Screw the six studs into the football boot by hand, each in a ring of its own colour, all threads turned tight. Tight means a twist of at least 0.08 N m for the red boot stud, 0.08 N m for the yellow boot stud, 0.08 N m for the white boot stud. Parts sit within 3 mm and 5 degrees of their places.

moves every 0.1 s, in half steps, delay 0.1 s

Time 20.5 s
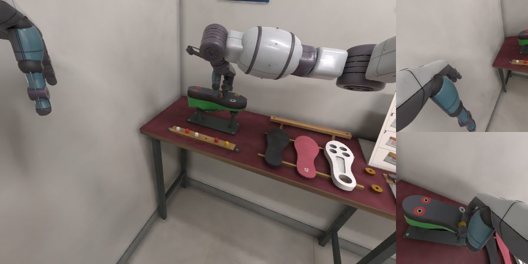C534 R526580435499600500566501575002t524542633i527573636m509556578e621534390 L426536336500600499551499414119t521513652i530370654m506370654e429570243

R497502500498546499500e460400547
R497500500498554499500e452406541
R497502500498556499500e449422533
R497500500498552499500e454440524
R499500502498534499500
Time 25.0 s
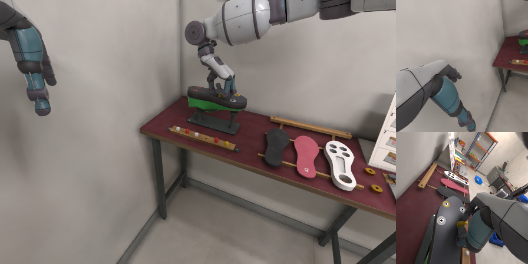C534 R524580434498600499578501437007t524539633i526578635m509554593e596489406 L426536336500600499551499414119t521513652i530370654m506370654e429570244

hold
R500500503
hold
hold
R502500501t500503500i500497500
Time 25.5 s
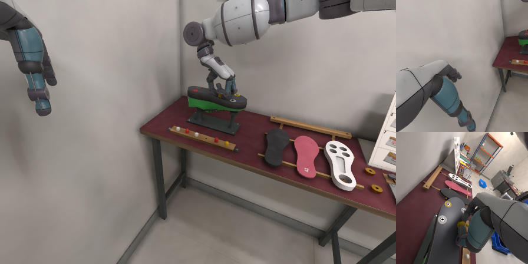C534 R525580434499600500580500440006t524539633i526578635m509554593e595489406 L426536336501600499551499414119t521513652i530370654m506370654e429570244

Rt500505500i501495500
R502504501t500499500i501495500
R502504501i501495500
Rt501501499i500499499m500500499
R499502502500508500500t501505498i500498498m500500497
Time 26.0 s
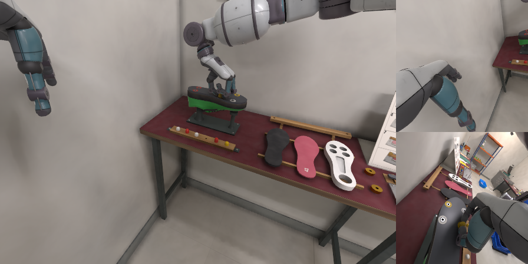C534 R525581434500600500580500440004t524539633i527573636m509554593e595489406 L426536336501600499551499414119t521513652i530370654m506370654e429570243

R497502503500546500500t501508497i500496497m500499496e506508500
R496504502500588500500i501495498m500500496
R496502502500612500500t501506498m500500496e545522496
R497502500500616500500m500500496
R499500502502616501500m500500496e585512493
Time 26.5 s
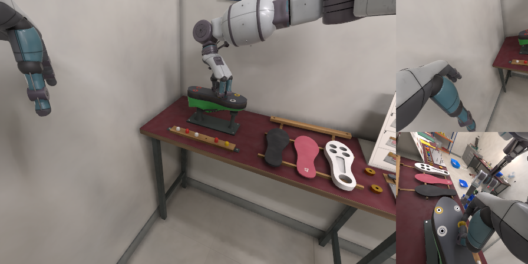C534 R524581435501600501530501405002t524541633i527573635m509554587e600492405 L426536336501600499551499414119t521513652i530370654m506370654e429570243

R499502502500618503500m500500496
R499502502500618503500e614500483
R502502501500616503500m500500496
R502500501500614503500e620486473
R502500501502612504500
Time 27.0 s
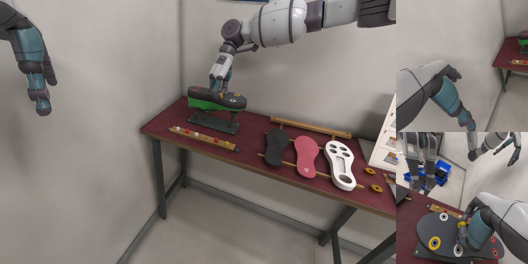C534 R524581436502600501434502425002t524540633i527572635m509554581e623493402 L426536336501600499551499414119t521513652i530370654m506370654e429570243

R503500500502600504500m500501498e595476471
R503500500502584504500
R503500500502574504500e552466481
R501500498500566503500
R501500498502556501500e519456493
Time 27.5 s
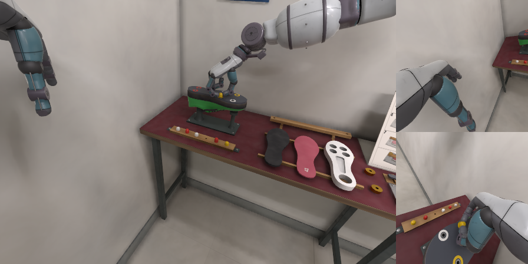C534 R525581437502600500400502495003t523541633i527573635m509555579e644486396 L426536336501600499551499414119t521513652i530370654m506370654e429570243

R501502498502548501500
R500500500502546501500e503454500
R501502498502546501500
R501500498503546500500e500474500
R501500498503546500500
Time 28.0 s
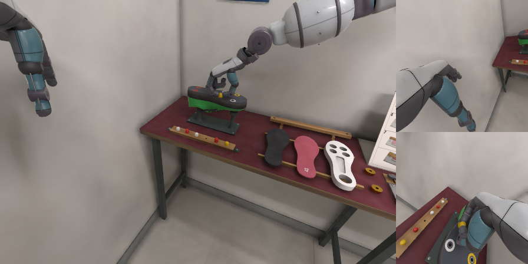C534 R525580436500600499407501537003t523541633i527573635m509555579e647476395 L426536336501600499551499414119t521513652i530370654m506370654e429570244

R500500500501548498500
R500500500501548498500
R502500501503550500500
R501500498503562500500e492524504
R501500498503578500500
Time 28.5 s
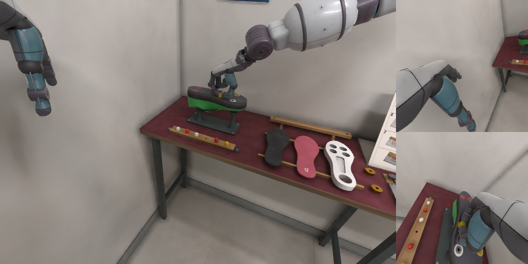C534 R526580436500600499431501573003t524541633i527573635m509555579e648479395 L426536336500600499551499414119t521513652i530370654m506370654e429570244

R501500498501590498500e453522518
R501500498503602497500
R500500497503612497500e406522534
R500502494503616497500
R498500496501616496500e389526529
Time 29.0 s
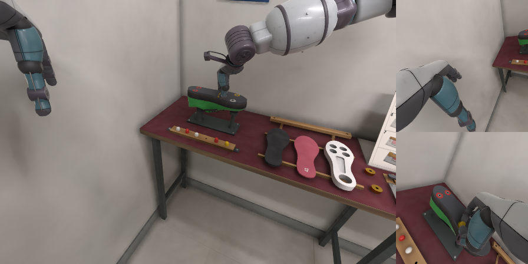C534 R526580435498600499512502599003t523541633i527573635m509555579e636485399 L426536336500600499551499414119t521513652i530370654m506370654e429570243

R498500496501616496500
R498500496501618496500e395536516
R497502497500618494500
R497500497500602494500e418526507
R498500499498562496500
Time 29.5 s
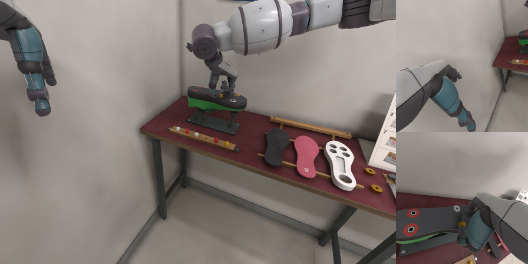C534 R526581434498600500591502541003t523541633i527573635m509555579e611494404 L426536336500600499551499414119t521513652i530370654m506370654e429570244

hold
hold
hold
Rt502504499i500497499e494488500
R500498500498492499500t500501500i500499500e495472503
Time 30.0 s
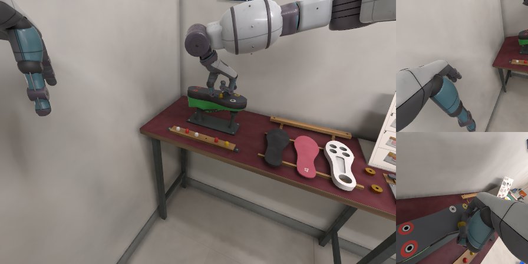C534 R526581434499600500597501525003t523541633i527573635m509555579e605496405 L426536336500600499551499414119t521513652i530370654m506370654e429570244

R500496503500458500500t500499500i500501500e515454504
R503498503500420500500
R505496504499396502500t500499499i500501499e569454496
R504498501497388500500t500499500
R502498504499384502500t500498500i500502500
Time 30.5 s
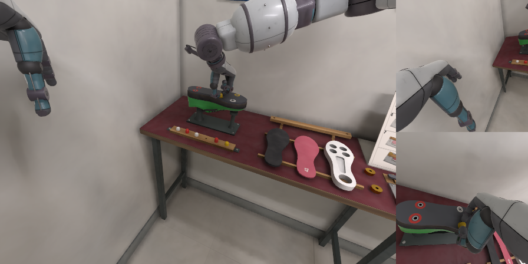C534 R526580435500600499568500573005t523539633i527574635m509555579e612486405 L426536336501600499551499414119t521513652i530370654m506370654e429570243

R502502504499384502500t500498500
R500500506500384503500t500499500i499503500m500499506
R499498504499384504500t501501500m500500507e608480465
R500500503499392504500m500500507
R497498503499404504500m500500507e566478475
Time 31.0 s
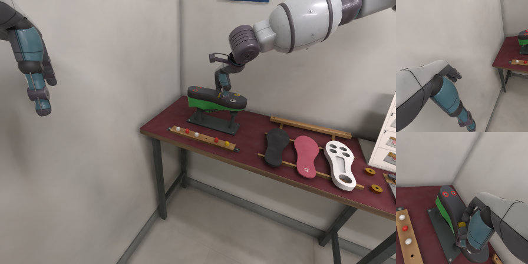C534 R526580436502600499473501596008t524538633i526578635m509555585e637481399 L426536336501600500551499414119t521513652i530370654m506370654e429570243

R497500503497414503500m500499506
R497500503497430503500m500500505
R497498503497444503500e510474495
R499500502497452503500
R497498500497452503500
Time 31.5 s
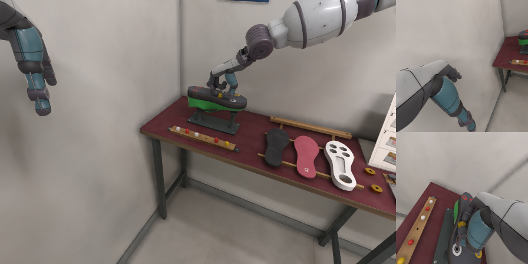C534 R526580436502600500420501560007t524539633i526578635m509554592e646475395 L426536336501600499551499414119t521513652i530370654m506370654e429570243

R497500500499454502500e482468506
R497498503499456502500
R496500502499458502500e496514502
R497500500497458500500e510548498
R498502499497458500500e513562498
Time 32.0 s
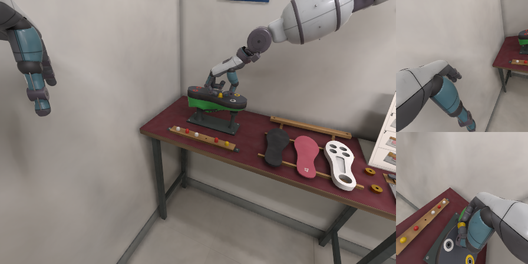C534 R525580436501600500403501525007t524539633i526578635m509555592e644470396 L426536336501600499551499414119t521513652i530370654m506370654e429570243

R498502499500458500500e507562498
R498502499500450500500e500570500
R497496500499438502500
R497502497499428502500
R494500498500416500500m500500501
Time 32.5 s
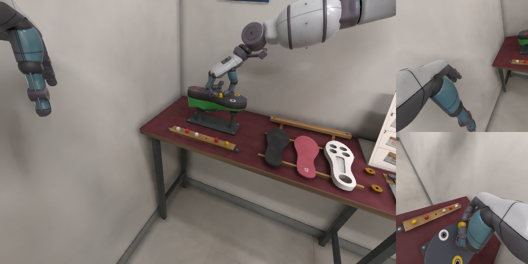C534 R525580436500600500402500479007t524539633i526578635m509555592e644486396 L426537336501600499551499414119t521513652i530370654m506370654e429570244

R495502496498402499500
R495504496498392499500e393524530
R495502496498386499500
R495500496500384497500e376502526
R498502496501384496500
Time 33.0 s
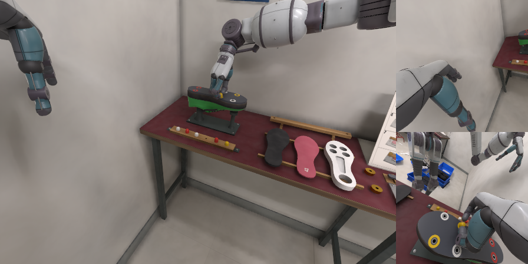C534 R524580435498600500456499410007t524539633i526578635m509555593e624494402 L426536336500600499551499414119t521513652i530370654m506370654e428570244

R500502497501384496500e385478515
R501502498501382496500
R503498500502382494500t499500500i500497500e418470507
R506502500504384495500i501495500
R504500501504404495500t500499500e461472503
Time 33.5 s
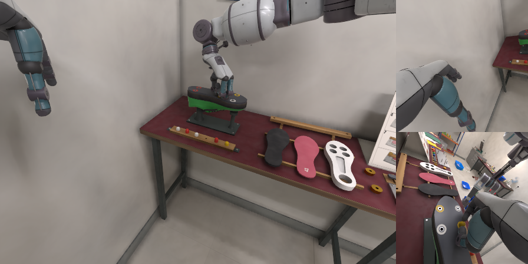C534 R524581434498600499555501416007t524538633i526577635m509555593e600491405 L426537336501600499551499414119t521513652i530370654m506370654e429570243

R503500503504446495500i500495500
Rt500501500i500499500
Rt500504499i500497498m500500498
R499502502501522498500t501506498i501496497m500499496
R496502502500564500500t501506498i501495497
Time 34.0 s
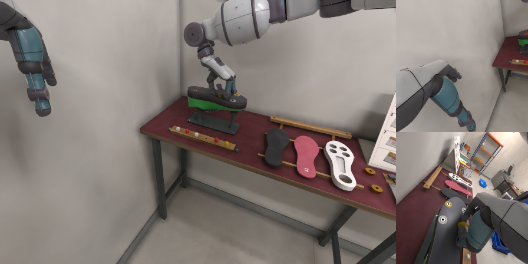C534 R525581434499600500579501439004t524539633i527573635m509555592e595488406 L426536336500600499551499414119t521513652i530370654m506370654e429570243

R496502502500600500500t501506498i501494498m500500496e531522497
R497500503500614500500m500500496
R497500503500616500500m500500496e572514495
R499502502499616502500m500500496
R499500502500616503500e605504487
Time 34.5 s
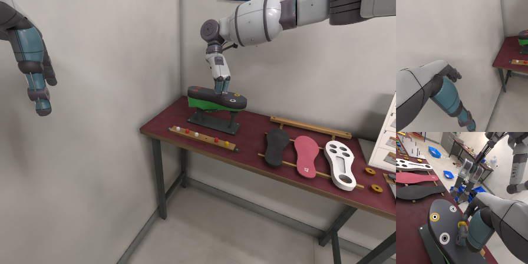C534 R524581435501600501502501400002t524540633i527572635m509554586e604492405 L426536336501600499551499414119t521513652i530370654m506370654e429570243

R500500503500618503500m500500496
R500500503500616503500e620490476
R502500501500614503500i501496498m500500496
R503500503500606503500e605476471
R503498500502592504500m500501498
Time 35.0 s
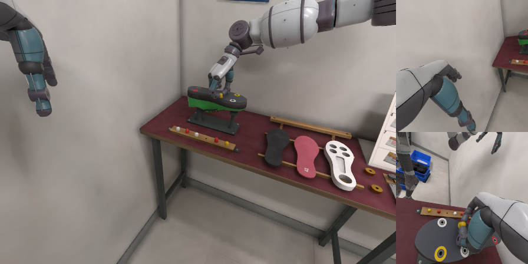C534 R524581436502600500416502446003t523540633i527572635m509554580e631491400 L426536336501600499551499414119t521513652i530370654m506370654e429570243

R503500500503578503500
R503500500502570501500e545464483
R503500500502560501500
R501500498503550503500e515452494
R501500498502544501500
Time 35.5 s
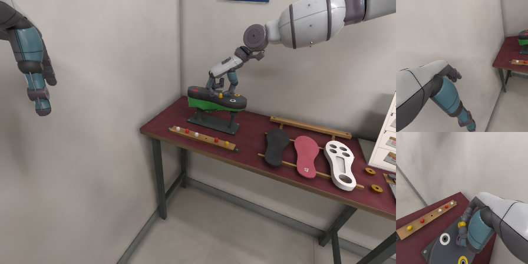C534 R525581437501600499400501507003t523540633i527572635m509555579e645483396 L426536336501600499551499414119t521513652i530370654m506370654e429570244

R501500498503544500500e497450500
R503500500503544500500e494456500
R503498500503544500500
R503500500500544500500
R503500500500546500500
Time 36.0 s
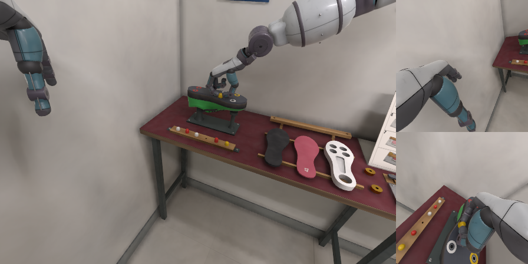C534 R525581436501600499411501545003t523540633i527572635m509555579e646473395 L426536336501600499551499414119t521513652i530370654m506370654e429570243

R503500500503548500500
R501498498503550500500
R501498498501562498500e490522505
R501498498501576498500
R501498498503590500500t502507498i501494498m500501500e455520519
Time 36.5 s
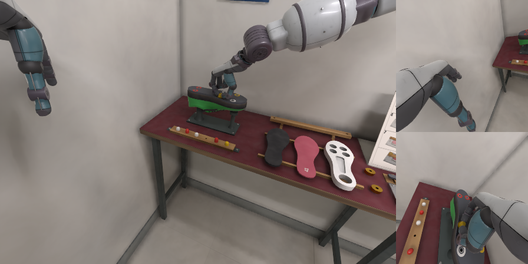C534 R526581436500600498442501581003t524540633i527572635m509555579e647479395 L426536336500600499551499414119t521513652i530370654m506370654e429570243

R501500496503602500500
R501500496501612498500e408520532
R500500494501616496500
R498500496501616496500e386526530
R497500495501616496500
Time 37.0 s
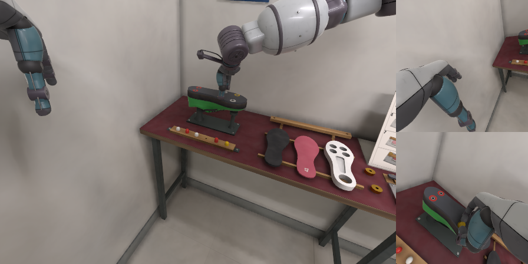C534 R526581435498600499532501595003t524540633i527572636m509556579e630485401 L426536336500600499551499414119t521513652i530370654m506370654e429570244

R497500495498616496500e395536516
R495500496498618496500
R497500497498604496500e420522505
R497502497498562496500
hold
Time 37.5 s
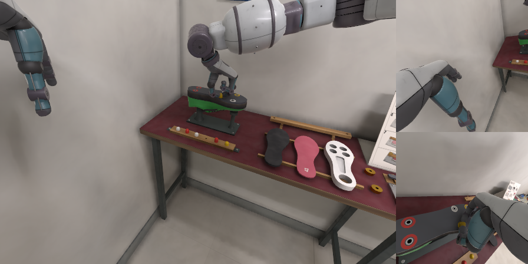C534 R526581434498600501596501528003t523541633i527572636m509556579e607494405 L426536336500600499551499414119t521513652i530370654m506370654e429570244

hold
hold
R500500500t501504498i500496498
R500498500498492499500t500501500i500499500
R502496501500454500500t500499500i500501500e526478501
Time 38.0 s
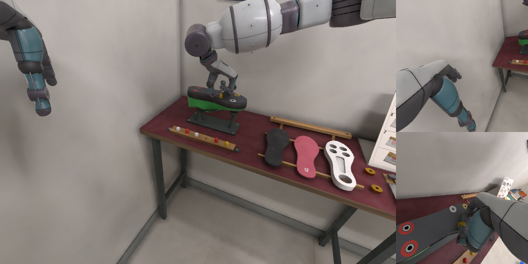C534 R526581434499600500597501525003t524541633i527573636m509556579e605494405 L426536336501600499551499414119t521513652i530370654m506370654e429570243

R503496503500412500500
R503496503499390502500t500499500e575456495
R503500503499384502500t500499500i500501500
R502500504499384502500t500496500i500503500e601464483
R502502504499384502500t500497500
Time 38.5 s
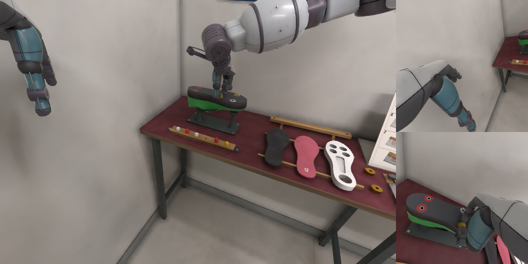C534 R526580435500600499548500588005t524539633i527574636m509556579e618486404 L426536336501600500551499414119t521513652i530370654m506370654e429570243

R499498504500384503500t500499500i500503500m500499502e610472469
R502500504499384504500t500501500i499502499m500499507
R499498504499394504500m500498509e587478469
R500502503497406503500m500499509
R496500502497418503500t501501500m500500507e537476484
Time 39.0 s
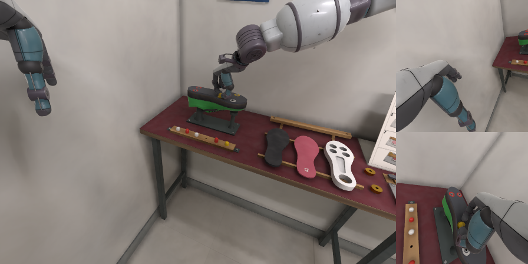C534 R526580436502600500453501589008t523538633i526578635m509554586e642479397 L426536336501600499551499414119t521513652i530370654m506370654e429570243

R496498505497434503500
R497500503497448503500m500500503
R499502502497454503500e496470502
R497500500497454503500e482454506
R497498500499456502500
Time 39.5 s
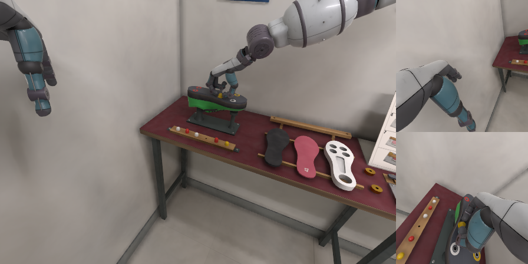C534 R525580436501600500415501552007t524539633i526578635m509554593e646473395 L426536336501600499551499414119t521513652i530370654m506370654e429570243

R497496503499458502500e487486502
R497502500497460500500e502522501
R498502499497462500500e511548499
R500502500497460500500e513560498
R499498502499460502500e511560496
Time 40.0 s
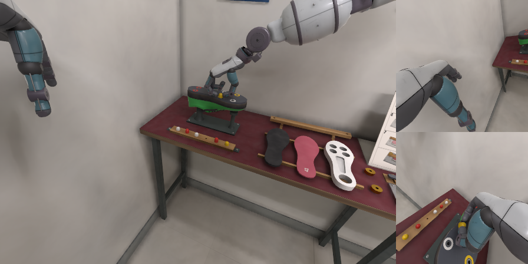C534 R525580436501600500402501519007t524539633i526578635m509554593e644473396 L426537336501600499551499414119t521513652i530370654m506370654e429570243

R497498500500454500500e501562498
R498504496500442500500
R497500497499430502500
R496500499499422502500
R494502498500408500500e423530526
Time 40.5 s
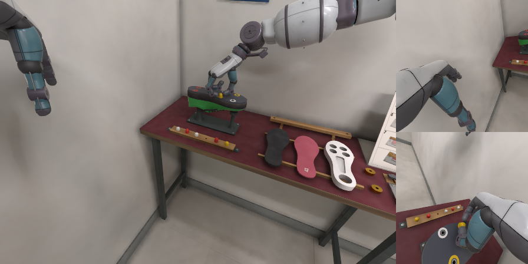C534 R524580436500600500405500469007t524539633i526578635m509554593e643487397 L426536336500600499551499414119t521513652i530370654m506370654e429570243

R495502496500396500500
R495500496500386497500e383514530
R495500496500384497500
R497500497500382497500t499500500e374496522
R501506496500384494500e381482517
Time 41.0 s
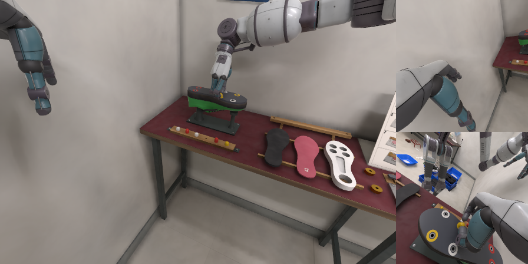C534 R524580435498600501470500405007t525538633i526578635m509554593e620493403 L426536336500600499551499414119t521513652i530370654m506370654e429570244

R501500498502384494500e395472513
R503498500504382495500
R504500501504382495500t500501500e434474504
R506498502504394495500
R503500503501434496500
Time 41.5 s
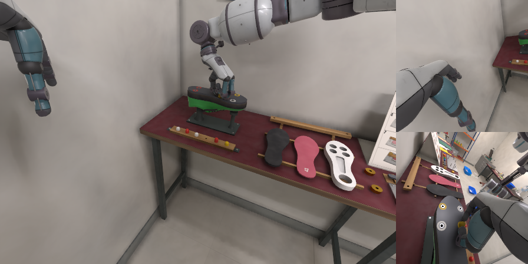C534 R524581434498600499566501425007t524538633i526578635m509554593e598489406 L426536336500600499551499414119t521513652i530370654m506370654e429570244

R503504503501474496500t500502500i500498500
Rt500504500i500495500
R500502503t500499500i501495500
Ri500495500
Rt501502499i501498499
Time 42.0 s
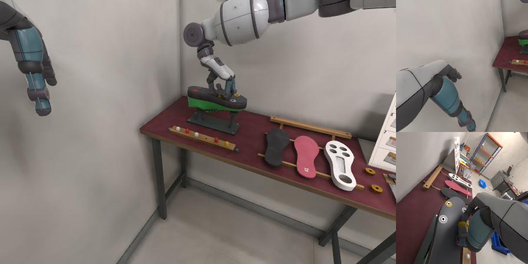C534 R525581434500600499580500440004t524540633i527574635m509554593e594487406 L426536336500600499551499414119t521513652i530370654m506370654e429570243

Rt501509496i501493496m500500497
Rt502515494i502489494m500499496
Rt502515494i502488494
Rt502515494i503487494m500500496
Rm500500496
